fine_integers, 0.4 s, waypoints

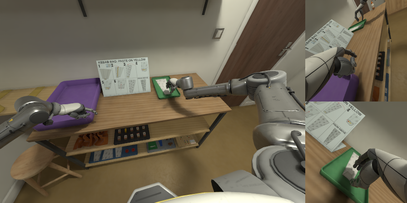R 771 -322 73, 28 3 -96, 96 10 28, 37, tips 14 24 134, 25 78 136, 6 78 135, -11 78 131. L 584 292 99, 2 -3 -100, -63 78 -4, 0, tips 27 -84 102, 31 -119 131, 5 -43 69, -10 -41 64. Base. Head -14 44. Camera 136 -19 604, 69 -17 -70, -24 -97 0
77100,-32231,7331,19650,21849,3104,3744,1418,2402,13439,2467,7756,13567,646,7775,13522,-1121,7831,13119,58405,29240,9943,-10407,29543,-536,0,2706,-8439,10193,3140,-11854,13085,549,-4324,6921,-1032,-4078,6360,0,0,0,-2392,7699

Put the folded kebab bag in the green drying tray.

74696,-32103,14804,18664,20685,5009,5335,1262,1673,13434,2467,8470,13567,644,8487,13520,-1121,8631,13119,58351,29232,9933,-10428,29533,-480,0,2702,-8459,10263,3106,-11785,13132,571,-4338,6869,-1036,-4043,6393,-52,-37,6,-2345,7700
